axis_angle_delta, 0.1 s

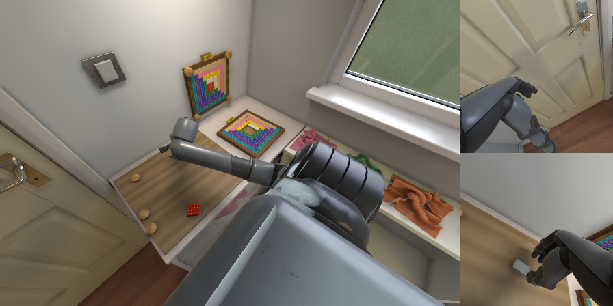R 569 -294 64, -1 -1 -100, 96 -28 0, 29, tips 17 24 124, 26 69 125, 6 70 125, -13 40 67. L 495 472 236, 0 0 -100, -100 0 0, 96, tips 17 13 122, 29 -106 123, 6 -107 125, -18 -107 121. Base. Head -50 51. Camera 99 -58 639, 40 -49 -78, -77 -64 0

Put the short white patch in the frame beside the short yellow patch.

right position: 0.3 1.1 -0.9; rotation: 0.11 0.12 0.99 2.6; gripper: 2.9; thumb: 0.0 0.0 0.0; index: 0.0 0.0 0.0; middle: 0.0 -0.1 0.0; ring: 0.0 0.0 0.0
left position: 0.0 0.0 0.0
base: 0.0 0.0 0.0
head: 0.1 0.0
